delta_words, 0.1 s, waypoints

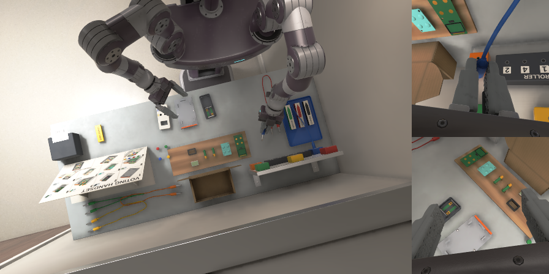R -99 1108 225, 66 63 -41, -35 -23 -91, 94. L 270 1221 137, -11 83 -54, 98 0 -19, 12. Base. Camera 1396, 1 100 9, 100 -1 0

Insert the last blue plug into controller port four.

R right 0 tipaway 0 L right 20 up 20 near 20 ccw 9 close 12 B500500500
